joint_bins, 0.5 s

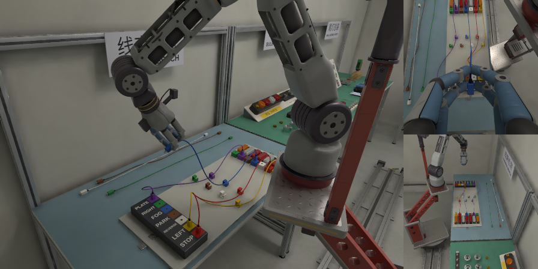R joints -33 27 107 -18 73 -117, 569 168 1159, -20 -48 -85, -93 36 1, 0, tips 19 -7 145, 18 7 146, -18 12 147, -18 -14 147. Torso joints 566. Base. Camera 236 792 1527, 33 -84 -44, -93 -38 3

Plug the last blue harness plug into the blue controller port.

129 134 128 127 122 129 0 128 128 128 128 128 128 128 128 128 128 128 128 128 128 128 128
